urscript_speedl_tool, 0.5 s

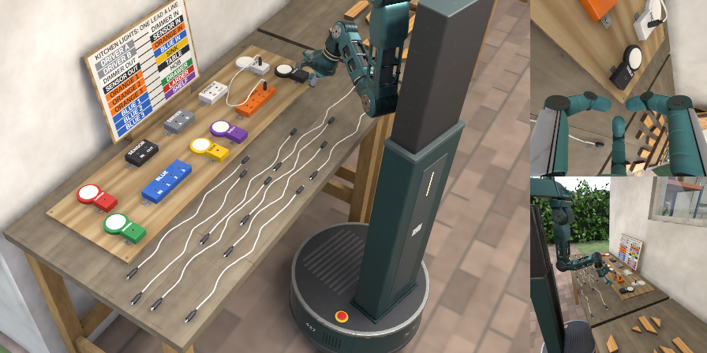R 174 1245 1740, -24 74 63, 31 -56 77, 24, tips 0 -21 137, 18 10 137, -18 10 137. Base. Camera 1346, 1 71 70, 100 -1 0

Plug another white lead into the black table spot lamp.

speedl(in_tool([-0.100, 0.048, -0.019, 0.20, -0.57, 1.48]), a=5)
rq_move(212)
set_thumb([0.000, 0.000, 0.000])
set_index([0.000, 0.000, 0.000])
set_middle([0.000, 0.000, 0.000])
set_base([0.000, 0.000, 0.000])
